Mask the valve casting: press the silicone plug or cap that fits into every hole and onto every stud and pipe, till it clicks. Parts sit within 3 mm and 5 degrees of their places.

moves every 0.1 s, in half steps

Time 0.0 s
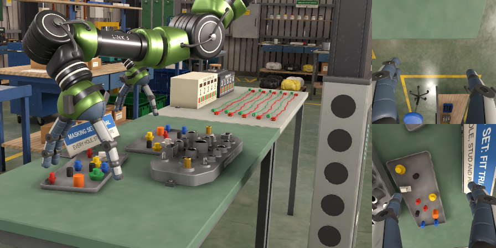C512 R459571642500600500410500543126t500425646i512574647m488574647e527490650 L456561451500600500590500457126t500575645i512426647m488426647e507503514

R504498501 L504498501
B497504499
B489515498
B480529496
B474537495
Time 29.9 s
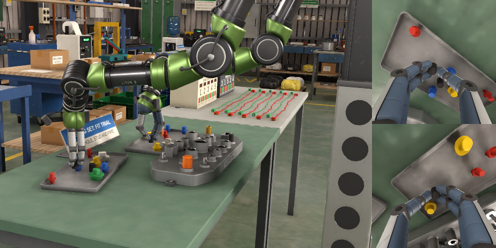C512 R473590632505600505572493569006t500488645i512513646m488512646e568516633 L428589555502600494460507592006t500512645i512487646m488489646e519515533

R574452517 L620456536500510500500
R582456518 L630460537500510500500
R588462519 L634464538500510500500
R590466521 L636468538500512498500
R590470521 L636472538500512498500
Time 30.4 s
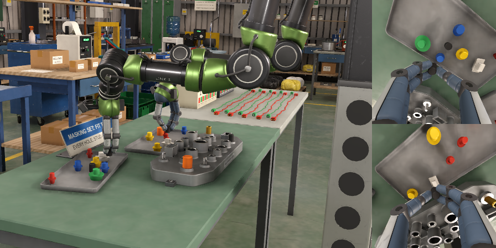C512 R488582636505600505572493569006t500488645i512513646m488511647e584520632 L452582562501600494467507594006t500512645i512488646m488489646e542521532

R590472521 L636474538500512498500
R590476521 L636478538500512500500
R590482519 L632484538500510500500
R582492518 L620490534500510500500
R571500514 L603498529
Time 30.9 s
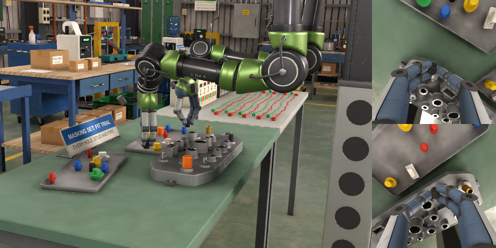C512 R505578640505600505572493569006t500488645i512513646m488511647e599522630 L477578569501600493474507596006t500512645i512488646m488489646e562521527

R551510512 L576508521500506498500t500495498m500505498
R531514507 L551516513t500496499i500505498m500504499
R514514502 L527516508
Lm500503499
L506506501
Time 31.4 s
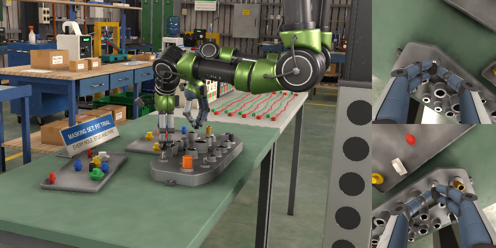C512 R511580641505600505572493569006t500488645i512513646m488511647e605522628 L487580572502600493476507597007t500513645i512488646m488489646e569520523

hold
hold
hold
hold
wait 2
L500500498
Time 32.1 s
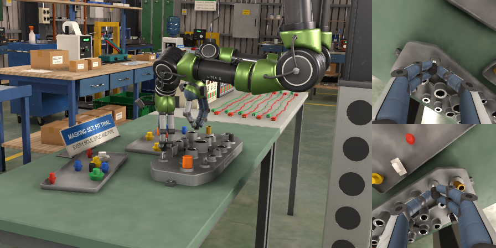C512 R511580641505600505572493569007t500488645i512513646m488512647e605522628 L487581572502600493476507597007t500513645i512488646m488489646e569520523

R500500498 L500500498
Rt500507498m500492497 Lt500494498m500504499
hold
Lm500504498
hold
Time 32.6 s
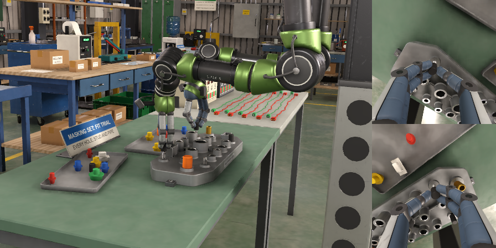C512 R511581641505600505572493569007t500488645i512513646m488512647e605522629 L487581572502600493476507597007t500512645i512488646m488489646e569520523

hold
R502502500502500498500 L502502500500500502500
R502508500503500494500 L504506503499500504500
R502518498 L504516503
R502526498 L504524503
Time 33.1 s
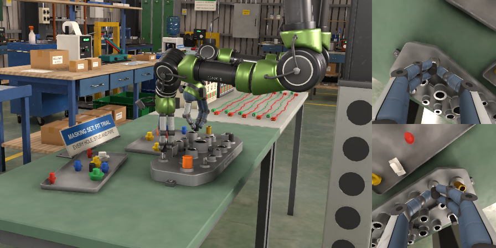C512 R511582641507600507572490569007t500488645i512513646m488512647e604522629 L487582572500600493476507597007t500512645i512488646m488489646e569520523

R502528498 L502528500
R500526500t500506498i500495498m500494498 L502526500t500496498i500504498m500503499
R500520500t500502499i500498499m500498499 L502518498t500498500i500501500m500501500
R500510500t500499500i500501500m500501500 Lt500501500i500499500m500499500
R502494498t500498500i500502500m500502500 L500496498t500502500i500498500m500498500
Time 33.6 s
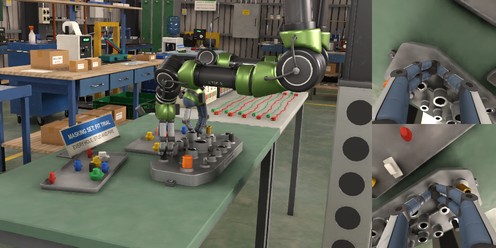C512 R511586641508599507572490569010t500486646i512514646m488513647e603522629 L487586572500600493476507597009t500514646i512486647m488488646e569520523

R504480501t500497500i500503500m500503500 L502484498498500500500t500503500i500497500m500497500
R509474505500500502500t500497500i500503500m500503500 L503474492t500503500i500497500m500497500
R514474512i500503500m500503500 L504472484498500498500m500497500
R522480517t500498500i500501500 L508480475
R525488520498500502500 L508488471t500501500
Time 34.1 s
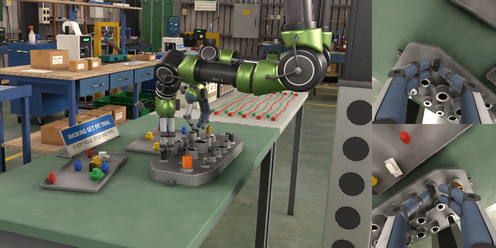C512 R513582643507600506572491569017t500482646i512517646m488516647e605522628 L487582570501600492476508597016t500517646i512483647m488484646e570520523

R522498517 L508498475498500498500m500499500
R514506512 L505504482
R511514508 L504514486
R509522507t500505499 L504522488t500495498
R511528508t500506498 L504528488t500493498
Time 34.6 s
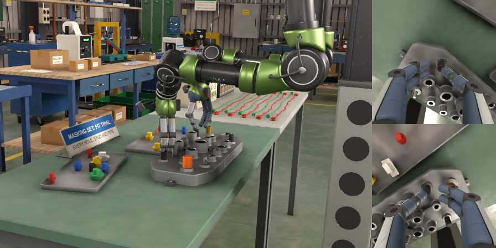C512 R514582644505600505572493569022t500477646i512517646m488517647e606522628 L488582568501600493476507597022t500523646i512483647m488484646e571520523

R511534508502500498500t500507498 L504532486t500492498
R511534508t500508498 L504532486t500491499
Rt500510499 Lt500490499
Rt500511499 Lt500489499
Rt500512499 Lt500488498
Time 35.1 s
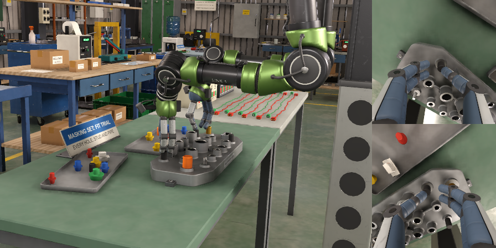C512 R515583644502600503572496570022t500477645i512517646m488517647e607522628 L488583568500600495477504597022t500523646i512483647m488484646e572520523

Rt500513499 Lt500487498
Rt500513499 Lt500486498
R509526509t500511499i500503500m500503500 L504526488t500488498i500497500m500497500
R499508508503500496500 L495506495494500499500
R485486506500500500500 L480486501498500500500t500488498m500497500
R462480511 L457478506500500500500
R437476519t500511497 L428474510t500488497i500499500
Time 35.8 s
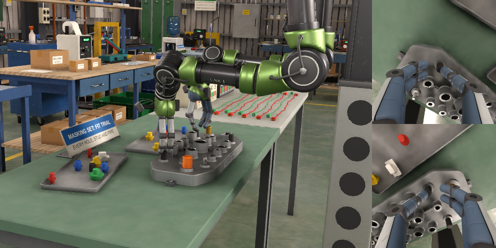C512 R513582645502600502572497570021t500482646i512520646m488519647e606522628 L486582568500600496477504597020t500518646i512481647m488481646e570521524

R412480523t500505497 L403480516500502500500t500495499
R395490529t500494500 L382490517498504500500t500506501
R380500533t500491501 L368500521498508500500t500509502
R373508536500500498500 L357508522498508500500
R371516536t500496501 L357514522500508500500
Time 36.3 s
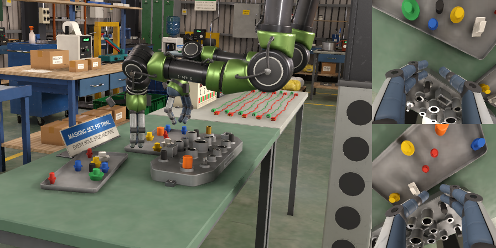C512 R493580650503600503572496570022t500480645i512520646m488520647e586521634 L464580572501600495480505598022t500519646i512480647m488480646e550522531

R378520535 L362520520500506500500
R390524530 L376524518500506500500
R409528525 L397526515
R435528517 L426528509500504502500
R460526510 L452526507
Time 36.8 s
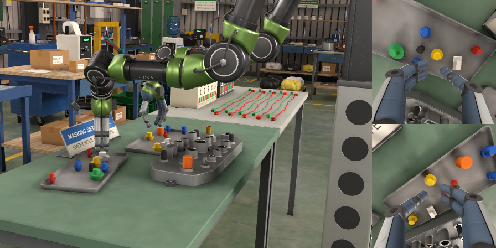C512 R472585656504600503571495570024t500479645i512520646m488520647e564513641 L441585575501600495483505598023t500521646i512480647m488480646e526518538

R481520505 L477520503
R493512503502500500500 L492512503
hold
L500502500
hold
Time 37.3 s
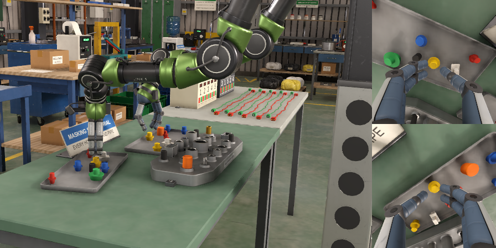C512 R470588657504600504572495570024t500479645i512520646m488520647e561511642 L437588576500600495484505599023t500521646i512480647m488480646e523516538

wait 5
L504498501
hold
L504498501
hold
R504498501
hold
hold
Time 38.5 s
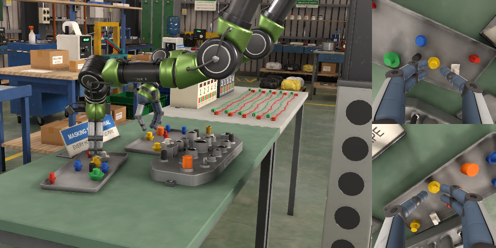C512 R470588657504600504572495570024t500479645i512520646m488520647e561512642 L437588576500600495484505599023t500521646i512480647m488480646e523516538

hold
R502510498 L502508500
R504520499 L502518500500500498500
R502526498 L502526500
R502528500 L502528498
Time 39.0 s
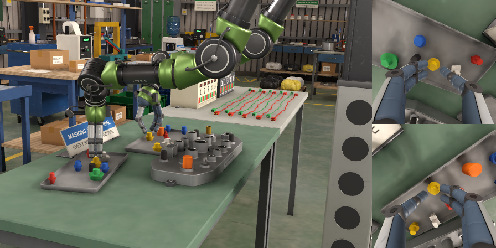C512 R470591657504600504572495570024t500479645i512520646m488520647e560511642 L437591576501600495484505599023t500521646i512480647m488480646e522516539

R502522500 L502524498
R502518500t500504500i500496500m500495499 L502518498t500495500i500504500m500504500
R502510500t500505500i500495500m500494499 L502512500t500494500i500505500
Rt500505500m500494500 Lt500494500i500505500m500505500
R502502500t500505500i500495500m500495500 Lt500494500i500505500m500505500
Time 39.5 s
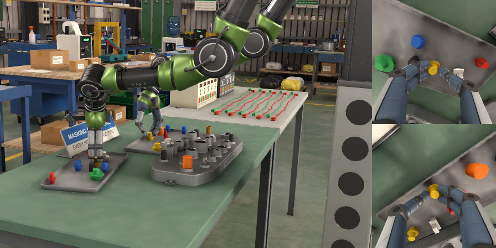C512 R470594657504600504572495570014t500484645i512515646m488514647e559511642 L437594576501600495484505599013t500515646i512485647m488485646e521516539

Rt500505500i500495500m500495500 Li500505500m500505500
Rt500505500i500495500 Lt500499500i500505500m500505500
R502498498t500502499i500499499m500498499 L502498500t500496498i500502499m500502499
R502490498t500505497i500497498m500496498 L504486501t500493497i500504498m500503498
R504480499t500508496i500494497m500494497 L506472501t500490495i500506497m500505497
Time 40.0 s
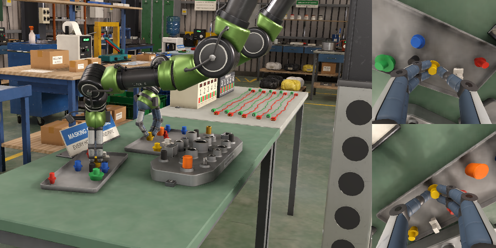C512 R470594657504600504572495570009t500486645i512513646m488511646e559511642 L437593576501600495484505599009t500512645i512486647m488487646e521516539

R511464494 L522454503500502500500t500491496
R522454485t500505499i500496499m500496499 L544442504500504500500i500507497m500506498
R541448470500496500500 L578440507500508500500
R557448456500494500500t500505498 L607440512500512500500
R571450446500490500500 L631448513500514500500
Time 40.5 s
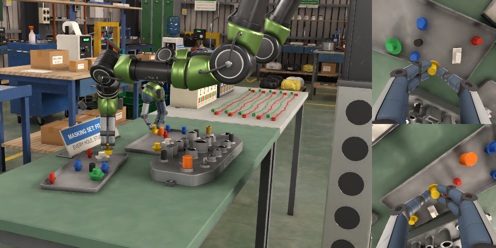C512 R475585652504600504570495571008t500487645i512513646m488511646e567514640 L449583577501600495488505599007t500511645i512487646m488487646e531519537

R577452441500490500500i500495498m500495498 L643456517500516500500
R580456437500488500500t500506498i500494498 L649464516500516500500
R582460437500488500500t500507497m500494497 L649470518500518500500
R582466435498488500500i500494498m500494498 L651476518500518498500
R585468434498488500500 L651480516500518498500
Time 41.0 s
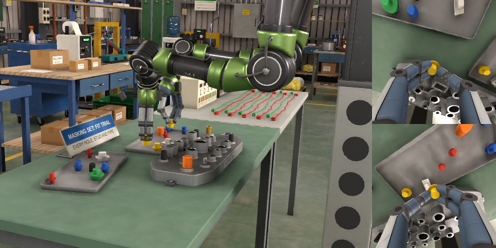C512 R490577640503600504565495576008t500487645i512513646m488511646e583520633 L477577581500600495499505600007t500511645i512487646m488487646e553522530

R585474434498488500500 L651484516500516498500
R582478435500488498500t500506498m500495498 L647490516500516500500
R575486440500490498500t500505498i500495498m500496498 L635496516500514500500
R564494449m500496499 L615504513500512498500
R548506463500496500500 L586512509
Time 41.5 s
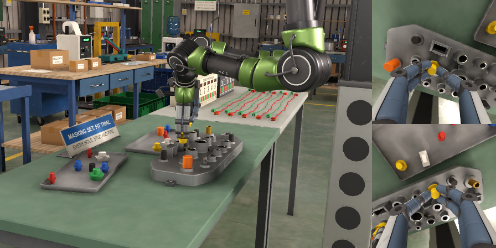C512 R505574629503600504559495580008t500487645i512513646m488511646e598522630 L502576584499600494509506599007t500511645i512487646m488487646e569520518

R530514478i500496499 L556518504
R516514490 L530518502
L514512502502502500500
L506506501
R502502498
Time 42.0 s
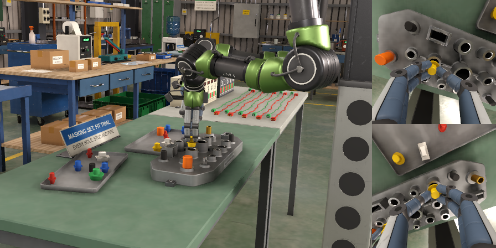C512 R507576627503600504559495581008t500487645i512513647m488511647e602522629 L507578584500600495511505599007t500511645i512487646m488487646e572519514

L502500498500500500500
L502500498
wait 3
R502502498498500500500 L502504502500500498500
R502506498496500497500 L502510502501500496500
R502512498t500504499i500495498 L502516502
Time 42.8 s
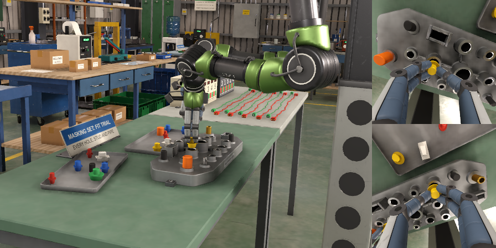C512 R507577627503600504559495581008t500487645i512513647m488511647e601522629 L507579584501600495511505599008t500511645i512487646m488487646e572519515

R502516500 L502520500
R502520500 L502520500
R502522500 L502522500
R502524498 L502524500
R502526498 L502526498
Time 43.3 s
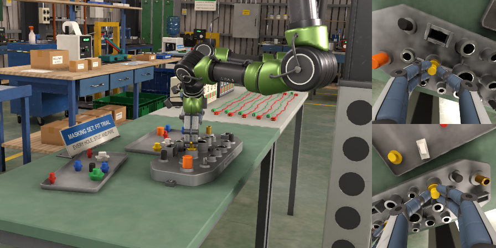C512 R507581627504600503559495581008t500486645i512513646m488511647e601522629 L507583585502600495511505599008t500511645i512487646m488487646e571519515

R502526498 L502526498t500493498i500508497m500507497
R502530498t500506498i500494498m500495498 L502532498
R502532500t500507497m500494498 L502532498500500498500t500492497i500507498m500506498
R502528498t500508497 L502528498
R502518500 L502518498
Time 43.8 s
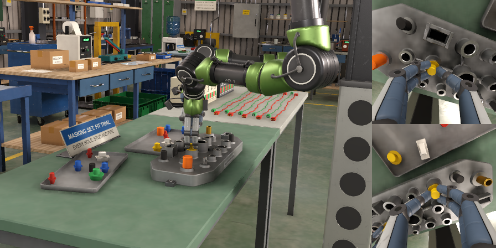C512 R507581627503600503559496581008t500487645i512514645m488512645e600522629 L507584585500600496510504599008t500511644i512486645m488486645e571519516

R502506500 L502506498
R502500500 L502500498
R502496498 L502496498
R502494498 L502496498
L502496498
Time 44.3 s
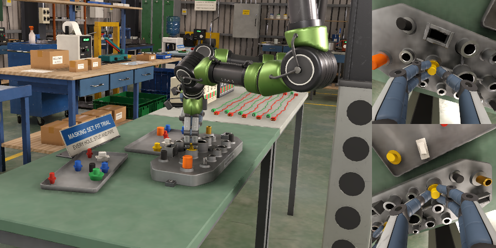C512 R507581627504600503559495581008t500487645i512513646m488511646e601522629 L507584585502600495511505599008t500511645i512486646m488487646e571519515

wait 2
R502498498t500506498i500495499m500495499 Lt500494498i500505499m500504499
R502496498t500502499i500498499m500498499 L502496500t500498499i500502499m500501499
R502488498500498500500t500499500i500501500m500501500 L502486500t500501500i500499500m500499500
R500476502t500498500i500502500m500502500 L498472500t500502500i500498500m500498500
R494466515500500500500t500497500i500503500m500503500 L477464493t500503500i500497500m500497500
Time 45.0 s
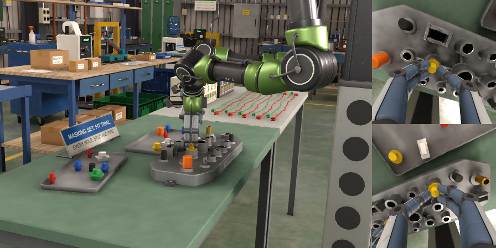C512 R507579627504600503558495581012t500485645i512515647m488513647e601522629 L507581585502600496511504599012t500513645i512485646m488485646e571519515

R483464534500504500500t500501500i500499500m500500499 L450464485500498502500t500500499i500500499m500501500
R467474560500508500500t500496500i500504500m500506500 L415476475498494502500t500506500i500496500m500496500
R454488582500510500500t500490500i500509500m500511500 L387488469498492502500i500497500m500497500
R445502599502514500500 L366498462498490502500
R440508606502516500500t500493500m500507500 L356506459498490502500
